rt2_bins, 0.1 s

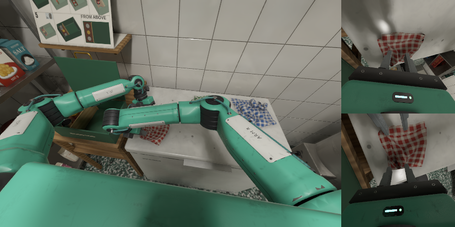R 435 219 65, 30 -25 -92, -11 -97 23, 36. L 538 197 67, -36 -31 -88, -13 -92 38, 36. Base. Head 9 52. Camera 131 14 653, 61 9 -79, 15 -99 0

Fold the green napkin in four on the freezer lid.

0 128 121 130 131 128 131 172 130 126 130 131 126 125 172 128 128 128 128 128
